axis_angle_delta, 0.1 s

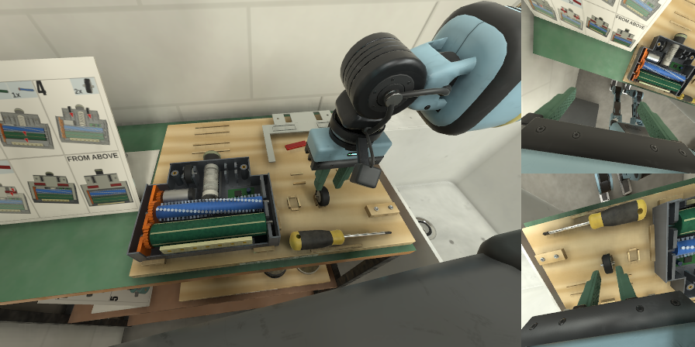R 396 -193 90, 1 0 -100, 9 100 0, 28. L 357 278 311, 0 0 -100, 0 -100 0, 110. Base. Head -12 52. Camera 199 -16 412, 60 -13 -79, -21 -98 0

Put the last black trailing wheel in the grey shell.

right position: 0.0 0.0 -0.2; rotation: -0.88 0.00 -0.48 0.1
left position: 0.0 0.0 0.0
base: 0.0 0.0 0.0
